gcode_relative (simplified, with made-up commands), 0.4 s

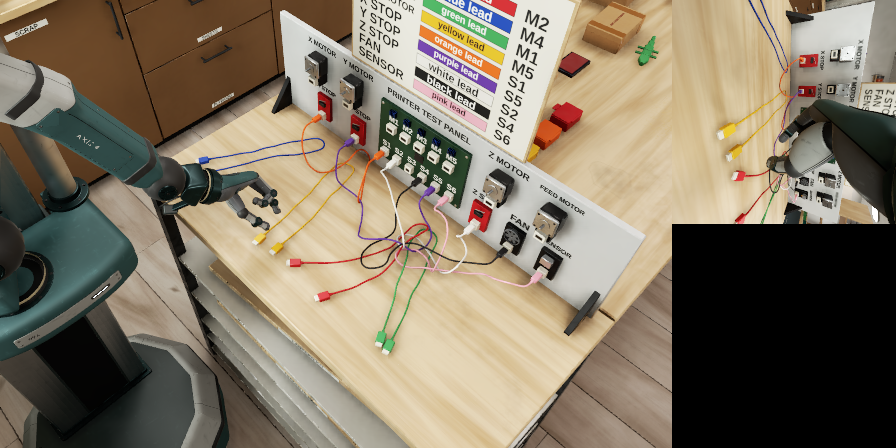R 254 432 86, 63 23 -74, -34 94 0, 16, tips 15 25 124, 15 68 125, 7 44 74. Base. Camera 882 0 1009, -44 43 -78, 71 71 -1

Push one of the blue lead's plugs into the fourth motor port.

G91 G1 X-106.6 Y14.0 Z-9.3 A-0.3 B0.0 C13.4 S15.7
